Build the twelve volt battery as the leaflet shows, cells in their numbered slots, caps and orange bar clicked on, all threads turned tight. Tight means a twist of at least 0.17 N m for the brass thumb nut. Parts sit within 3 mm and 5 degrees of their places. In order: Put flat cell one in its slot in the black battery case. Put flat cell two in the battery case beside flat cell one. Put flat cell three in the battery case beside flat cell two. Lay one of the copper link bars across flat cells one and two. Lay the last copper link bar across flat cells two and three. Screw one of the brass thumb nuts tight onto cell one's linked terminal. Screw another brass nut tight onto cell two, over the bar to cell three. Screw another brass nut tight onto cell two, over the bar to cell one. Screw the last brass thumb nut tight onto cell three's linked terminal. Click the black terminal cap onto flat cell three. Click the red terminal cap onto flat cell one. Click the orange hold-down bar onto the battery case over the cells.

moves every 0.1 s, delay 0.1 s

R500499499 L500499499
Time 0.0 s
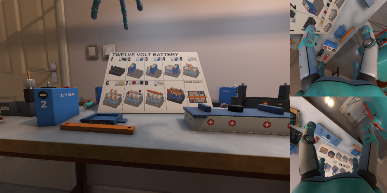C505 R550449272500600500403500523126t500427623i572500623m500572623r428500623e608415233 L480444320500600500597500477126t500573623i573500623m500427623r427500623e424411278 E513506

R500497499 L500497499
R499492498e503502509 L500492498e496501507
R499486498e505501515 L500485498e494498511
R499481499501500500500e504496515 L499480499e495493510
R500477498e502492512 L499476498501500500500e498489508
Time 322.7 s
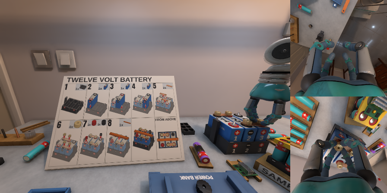C514 R599538321500600500406500534017t500485622i515500623m500515622r485500622e638455267 L407497259500600500595500469032t500523623i523500623m500478623r477500623e364452201 E480514

R500498499500556500500t500509495r516500491
R500498499500556500500m500485492
R500497499500556500500t500510495i482500490r517500491
R500497499500555500500m500484491
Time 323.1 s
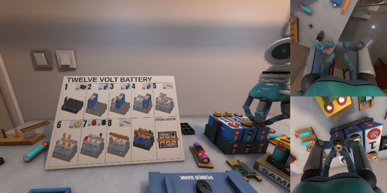C514 R599538321500600500462500593017t500485622i515500623m500515622r485500622e638455267 L407497259500600500595500469032t500523623i523500623m500478623r477500623e364452201 E480514

R500498499500555500500r517500490
R500497499500556500500
R500497499500556500500
R500497499500556500500
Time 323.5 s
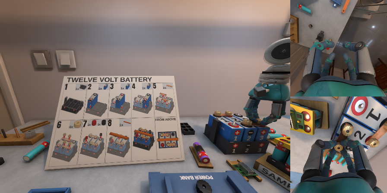C514 R599538321500600500542500591016t500485622i515500623m500515622r485500622e638455267 L407497259500600500595500469032t500523623i523500623m500478623r477500623e364452201 E480514

R500497499500556500500
R500497499500555499500
R500497499500549499500
R500497499501543500500
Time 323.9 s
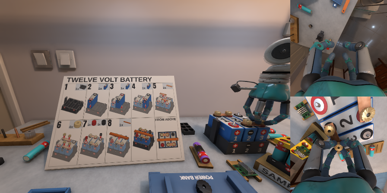C514 R599538321500600500595500532017t500485622i515500623m500515622r485500622e638455267 L407497259500600500595500469032t500523623i523500623m500478623r477500623e364452201 E480514

R500497499501538500500
R500497499500534500500
R500497499500530500500
R500497499500526500500
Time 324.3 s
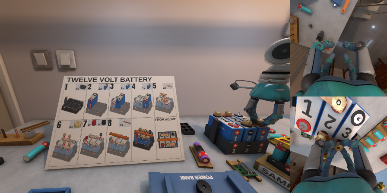C514 R599538321500600500597500475017t500485622i515500623m500515622r485500622e638455267 L407497259500600500595500469032t500523623i523500623m500478623r477500623e364452201 E480514

R500497499500521500500
R500497499500516500500
R500497499500510500500
hold
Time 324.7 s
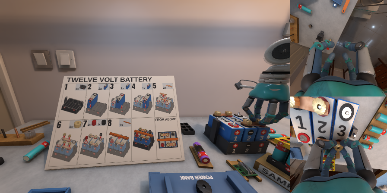C514 R599538321500600500584500446017t500485622i515500623m500515622r485500622e638455266 L407497259500600500595500469032t500523623i523500623m500478623r477500623e364452201 E480514

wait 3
R500496499
hold
R499496499
hold
hold
R500496499500497500500t500505497i490500495m500492496r509500496
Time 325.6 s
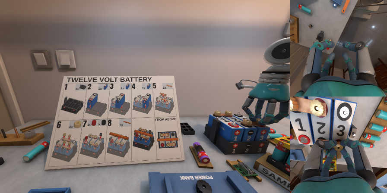C514 R599538321500600500582500443017t500485622i515500623m500515622r485500622e638455266 L407497259500600500595500469032t500523623i523500623m500478623r477500623e364452201 E480514

R500495499500494500500t500499500i499500500m500499500r501500500
R500495499500489500500t500498500i501500500m500501500r499500500
R500496499500483500500t500498500i502500500m500503500r497500500
R500498499500473500500t500497500i503500499m500503499r497500499
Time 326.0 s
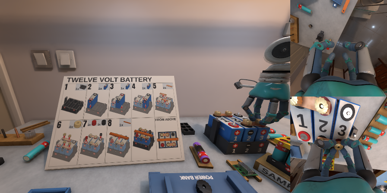C514 R599537321500600500588500453021t500483622i517500624m500517623r483500623e638455266 L407497259500600500595500469032t500523623i523500623m500478623r477500623e364452201 E480514

R500499500500463500500
R500499499500453500500t500499500m500502500r498500500
R500499499500445500500t500499500i503500500m500502500r497500500
R500499499500441500500t500498501m500502501r497500501
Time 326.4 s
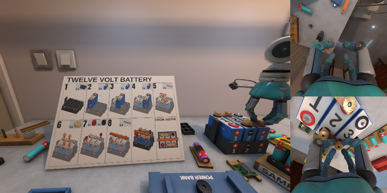C514 R599537321500600500599500511025t500480622i519500623m500519622r481500622e638455266 L407497259500600500595500469032t500523623i523500623m500478623r477500623e364452201 E480514

R500499500500441500500m500502501
R501499500500441500500m500502501
R501499499500440500500t500499500i501500500
R500499499500440500500
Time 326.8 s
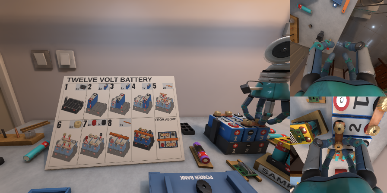C514 R599537321500600501556499583029t500479623i521500623m500521623r478500623e638455266 L407497259500600500595500469032t500523623i523500623m500478623r477500623e364452201 E480514

R500499499499440500500
R500499500499441500500
R500499500500441500500
R500499499500440500500
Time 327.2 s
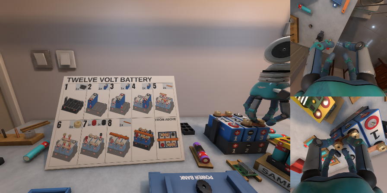C514 R599537321500600500472500596030t500478623i522500623m500522623r478500623e638455266 L407497259500600500595500469032t500523623i523500623m500478623r477500623e364452201 E480514

R501499499500440500500
R500499500500440500500
R500499500500441500500
R500498499500440500500
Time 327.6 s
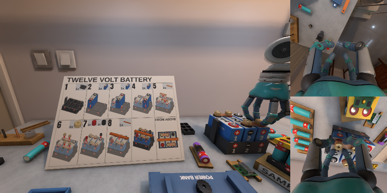C514 R599537321500600500413500549030t500478623i522500623m500522623r478500623e638455266 L407497259500600500595500469032t500523623i523500623m500478623r477500623e364452201 E480514

R500498499500440500500
R500499499500441500500
R501499500500440500500
R501499500500440500500
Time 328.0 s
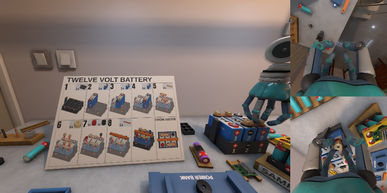C514 R599537321500600500407500464030t500478623i522500623m500522623r478500623e638455266 L407497259500600500595500469032t500523623i523500623m500478623r477500623e364452201 E480514

R500499499500441500500
R500499499500440500500
R500498500500442500500
R500498500500448500500
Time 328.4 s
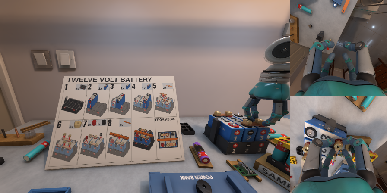C514 R599537321500600500478500402030t500478623i522500623m500522623r478500623e638455266 L407497259500600500595500469032t500523623i523500623m500478623r477500623e364452201 E480514

R500499499500456500500
R500499499500465500500
R500499500500474500500
R500499500500485500500
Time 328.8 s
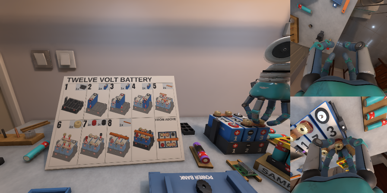C514 R599537321500600500538500407030t500478623i522500623m500522623r478500623e638455266 L407497259500600500595500469032t500523623i523500623m500478623r477500623e364452201 E480514

hold
hold
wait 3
R501500500
hold
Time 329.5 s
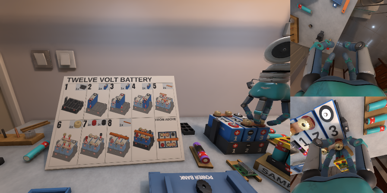C514 R599537321500600500545500411030t500478623i522500623m500522623r478500623e638455266 L407497259500600500595500469032t500523623i523500623m500478623r477500623e364452201 E480514

hold
R500499499
hold
R500499499500502500500t500505500i496500500m500495500r505500500
R500499500500504500500
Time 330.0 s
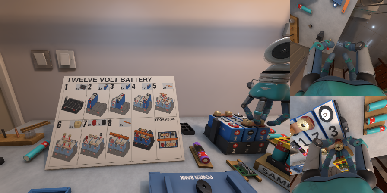C514 R599538321500600500545500411030t500478623i522500623m500522623r478500623e638455267 L407497259500600500595500469032t500523623i523500623m500478623r477500623e364452201 E480514

R500499500500508500500t500505500i496500500m500495500r505500500
R500499500500513500500t500505500i496500500m500495500r505500500
R500499499500522500500i496500500
R500498499500532500500t500501500i499500500m500498499r502500499
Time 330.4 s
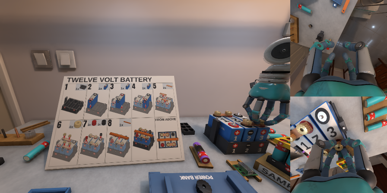C514 R599538321500600500530500405019t500484623i517500623m500517624r484500624e639455267 L407497259500600500595500469032t500523623i523500623m500478623r477500623e364452201 E480514

R501499499500541500500t500509495i487500493m500485492r514500492
R501499499500548500500t500517490i477500486m500476485r524500485
R501498500500553500500t500513492i482500490m500481489r519500489
R500498499500555500500t500514492i482500490m500480489r520500489
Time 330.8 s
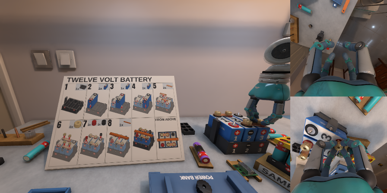C514 R599538321500600500468500405016t500485623i515500622m500515622r486500622e639455267 L407497259500600500595500469032t500523623i523500623m500478623r477500623e364452201 E480514

R500498499500555500500t500517490i478500486m500476485r524500485
R500498499500554500500t500516491i479500487m500477486r523500486
R500498499500554499500m500478486r522500486
R500498499500554499500
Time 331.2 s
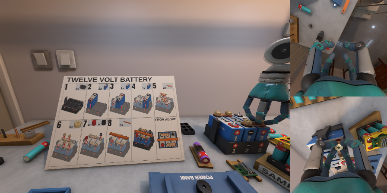C514 R599538321500600500410500457016t500485623i515500622m500515622r486500622e638455266 L407497259500600500595500469032t500523623i523500623m500478623r477500623e364452201 E480514

R500498499500555500500
R500497499500555500500
R500497499500554500500
R500498499500554500500t500517490i478500486m500476485r524500485
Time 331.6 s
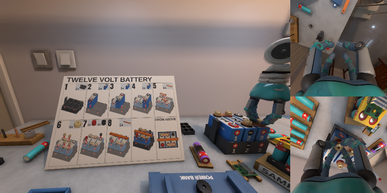C514 R599538321500600500406500535016t500485623i515500622m500514622r486500622e638455267 L407497259500600500595500469032t500523623i523500623m500478623r477500623e364452201 E480514

R500497499501555500500t500516490i479500487m500478486r522500486
R500497499500555500500
R500498499500554500500
R500497499500555500500
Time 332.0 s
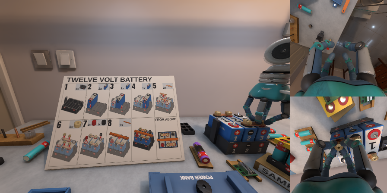C514 R599538321500600500460500592016t500485622i515500622m500515622r486500622e638455266 L407497259500600500595500469032t500523623i523500623m500478623r477500623e364452201 E480514

R500497499500549500500
R500497500500539500500
R499497500500533500500
R499497500501530500500t500517490i478499486m500476485r523499485
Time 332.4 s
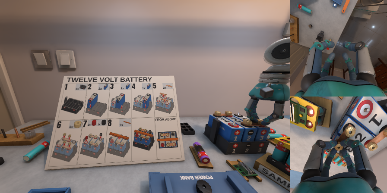C514 R599538321500600500525500597016t500485622i515500622m500515622r486500622e638455267 L407497259500600500595500469032t500523623i523500623m500478623r477500623e364452201 E480514

R500497500501530500500t500519488i475499484m500473482r526499482
R500497500500530500500t500521486i472499481m500471479r529499479
R500497500500530500500t500522485i471499479m500470477r530499478
R500497500500530500500
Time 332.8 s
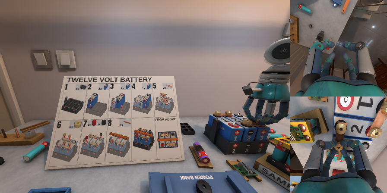C514 R599538321500600500564500577015t500486622i515500622m500514622r486500622e639455267 L407497259500600500595500469032t500523623i523500623m500478623r477500623e364452201 E480514

R500497500500526500500m500470478r530499478
R500497500500518500500
R500499499500496500500
hold
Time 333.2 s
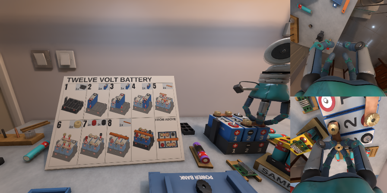C514 R600538321500600500583500555015t500486622i515500622m500514622r486500622e638455267 L407497259500600500595500469032t500523623i523500623m500478623r477500623e364452201 E480514

hold
hold
hold
R500498500500504500500
R500498500500507500500
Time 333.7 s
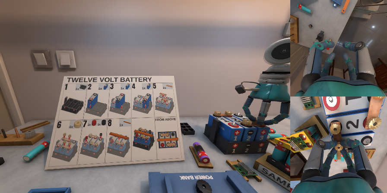C514 R600538320500600500578500562015t500486622i515500622m500514622r486500622e639455267 L407497259500600500595500469032t500523623i523500623m500478623r477500623e364452201 E480514

R500498500500507500500
R500498500500506500500
R500498500500505500500
hold
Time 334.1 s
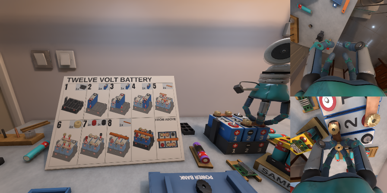C514 R600538320500600499583500556015t500486622i515500622m500514622r486500622e639456267 L407497259500600500595500469032t500523623i523500623m500478623r477500623e364452201 E480514

hold
Rt500517490i477499486m500476485r523499485 L498503505500501500500
Rt500506497i491500496m500491496r509500496 L494509513500503500500
Rt500499500i501500500m500501500r499500500 L489519525500506500500
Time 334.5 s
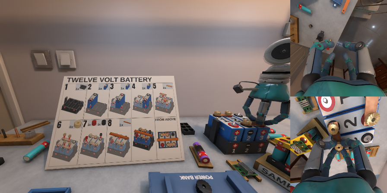C514 R600538320500600499584500554015t500486622i516500622m500514622r487500622e639455267 L407497259500600500595500469032t500523623i523500623m500478623r477500623e364453202 E480514

Rt500498500i502500500m500502500r498500500 L485527536500508500500
R499499500t500498500i502500500m500503500r497500500 L482533544500510500500
R500498500t500497500i503500500m500504500r497500500 L481535548500511500500
R500492499t500495500i504500500m500505500r494500500 L480537550501511501500
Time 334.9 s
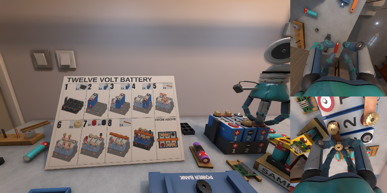C514 R600538321500600500584500554021t500482623i518500622m500517623r483500623e639455267 L401509274500600500591500458032t500523623i523500623m500478623r477500623e365460212 E480514

R499484499t500496500 L480537549501511501500e511521534
R493471498500499500500 L480540546501511500500e514521535
R486459498500497500500i502500500 L481542541501510500500
R473454497501494501500i501500500m500501500 L484547530501507500500
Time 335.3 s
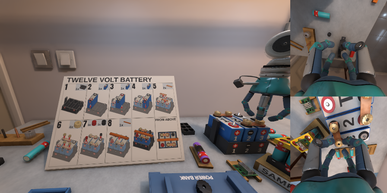C514 R598532320500600500584500554030t500478623i522500622m500521623r478500623e638452265 L393526295500600499583499444032t500523623i523500623m500478623r477500623e369469227 E480514

R461456497501491501500i501500500 L488546517
R455457496500490501500i500500501 L492536507500501501500
R455459497500490501500 L496522502
R458462497501491501500 L499509500
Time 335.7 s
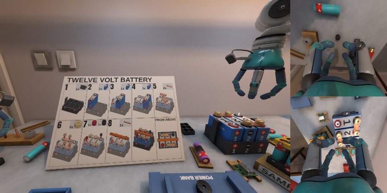C514 R583513319499600501577501563031t500478623i523500623m500522623r477500623e638458270 L387545304500600499579499439032t500523623i523500623m500478623r477500623e374480234 E480514

R463466497501492501500e478517538
R473475497499494499500e479502529
R484484498499496497500e485497519 L501498499
R493492498e492497509
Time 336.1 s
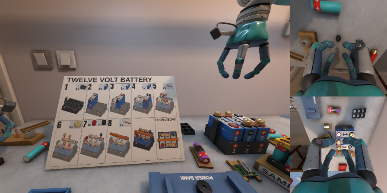C514 R568499318498600501569501572031t500478623i523500623m500522623r477500623e630467286 L387548305500600499579500438032t500523623i523500623m500478623r477500623e374481234 E480514

hold
hold
L500499499
L500500499
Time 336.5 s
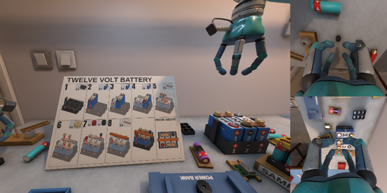C514 R566497318500600500568500573031t500478623i522500623m500522623r477500623e628466288 L387547305500600499579500439032t500523623i523500623m500478623r477500623e374481234 E480514

L501507499
L502515500
L502526500
L502532500501500500500
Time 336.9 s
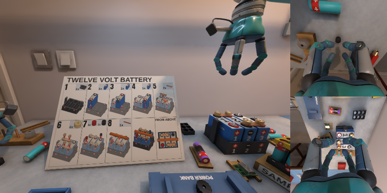C514 R566497318500600500568500573031t500478623i522500623m500522623r477500623e628466288 L387551305500600499579500439032t500523623i523500623m500478623r477500623e374483235 E480514

L501529499
L501520499
L501510500
hold
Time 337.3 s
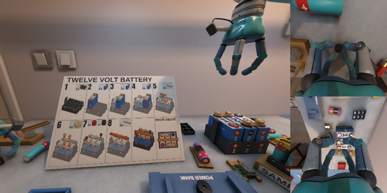C514 R566497318500600500568500573031t500478623i522500623m500522623r477500623e628466288 L388563305500600500579500439032t500523623i523500623m500478623r477500623e376489236 E480514

L500499499
hold
Lt500496500i496500500m500503500r504500500
Lt500492500i492500500m500507500r508500500
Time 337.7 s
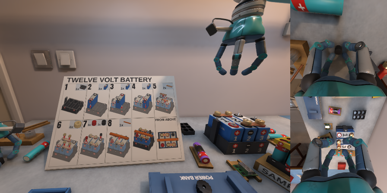C514 R566497318500600500568500573031t500478623i522500623m500522623r477500623e628466288 L388564305500600500579500439032t500523623i523500623m500478623r477500623e376490236 E480514

Lt500490496i486500494m500514494r514500494
Lt500498500i497500500m500502500r502500500
Lt500499500i499500500m500500501r500500501
Lt500486493i480500489m500519490r520500489
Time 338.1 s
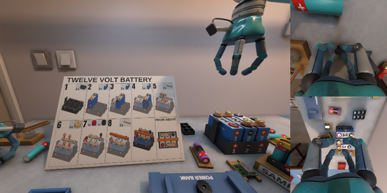C514 R566497318500600500568500573031t500478623i522500623m500522623r477500623e628466288 L388564305500600500579500439018t500515622i515500622m500485621r485500621e376490236 E480514

Lt500473481i463500469m500537470r537500469
Lt500472478i462500465m500538465r538500464
hold
Lt500473478i463500465m500537465r537500465
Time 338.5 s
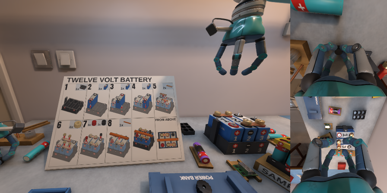C514 R566497318500600500568500573031t500478623i522500623m500522623r477500623e628466288 L388564305500600500579500439013t500513621i513500621m500486621r487500621e376490236 E480514

Lt500472477i462500463m500538463r538500463
Li462500462m500538462
Lt500472476i461500461m500539461r539500461
L500497499t500471475i461500459m500539459r539500459
L500490499500499500500i460500458m500540458r540500458
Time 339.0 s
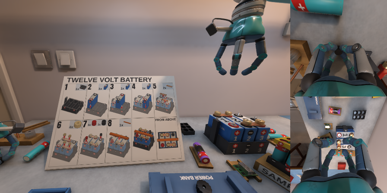C514 R566497318500600500568500573031t500478623i522500623m500522623r477500623e628466288 L388564305500600500579500439013t500512621i513500621m500486621r487500621e376490236 E480514

L500480500500498500500
L500464500500497500500
L501449500500495500500
L501438499500494500500
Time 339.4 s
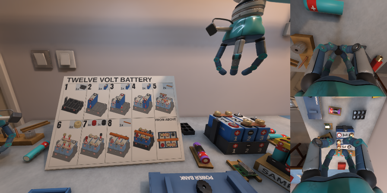C514 R566497318500600500568500573031t500478623i522500623m500522623r477500623e628466288 L388553305500600500581500441013t500512621i513500621m500486621r487500621e375486235 E480514

L501433499500494500500
L501431499500494500500
L502432498500494500500
L504431497500493499500
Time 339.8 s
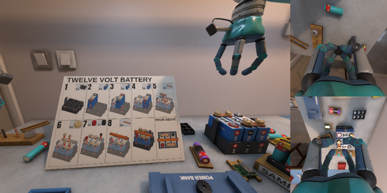C514 R566497318500600500568500573031t500478623i522500623m500522623r477500623e628466288 L388525305500600500586500449013t500512621i513500621m500487621r487500621e373472233 E480514

L505432495499493499500
L507436495499494500500
L507443495500495500500
L505459496500496500500
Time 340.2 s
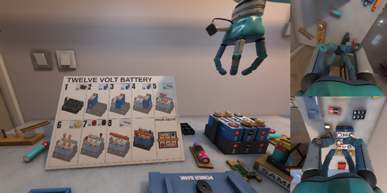C514 R566497318500600500568500573031t500478623i522500623m500522623r477500623e628466288 L390497303500600500590500457013t500512621i513500621m500487621r487500621e375460233 E480514

L503474497
L502488498500499500500
L501496499
hold
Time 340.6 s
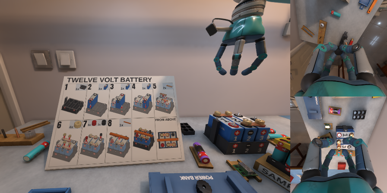C514 R566497318500600500568500573031t500478623i522500623m500522623r477500623e628466288 L392488302500600500592500460013t500512621i513500621m500487621r487500621e376454233 E480514

hold
hold
B500500496
B500500490
B499500482
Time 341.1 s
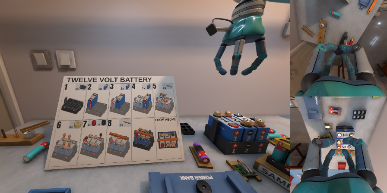C514 R566497318500600500568500573031t500478623i522500623m500522623r477500623e628466288 L392488302500600500592500460013t500512621i513500621m500487621r487500621e377454233 E480514

B499500473
L502498498 B498499467
B498498461
R501499500 L501499501r540500459 B498496455
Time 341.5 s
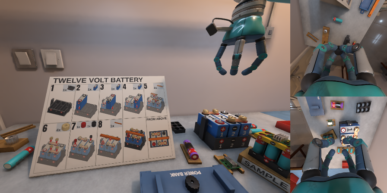C514 R566497318500600501568500573031t500478623i522500623m500522623r477500623e628466288 L392488302500600500592500460013t500512621i513500621m500487621r487500621e376454234 E480514

B498495448
B498494443
B497492437
B497490433
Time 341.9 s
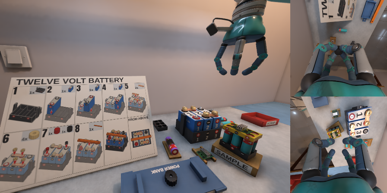C514 R566497318500600501568500573031t500478623i522500623m500522623r477500623e627466291 L392488302500600500592500460013t500512621i513500621m500487621r487500621e376454231 E480514

R501499500 B497488427
L501499501 B496486424
B496484421
B496481416
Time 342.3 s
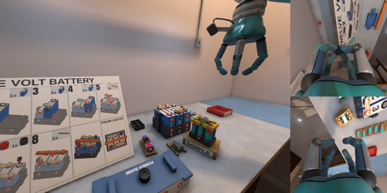C514 R566497318500600500568500573031t500478623i522500623m500522623r477500623e626466291 L392488302500600500592500460013t500512621i513500621m500487621r487500621e376454231 E480514

L501499501 B496479414
B497476412
B498474408
R501499500 B499471410
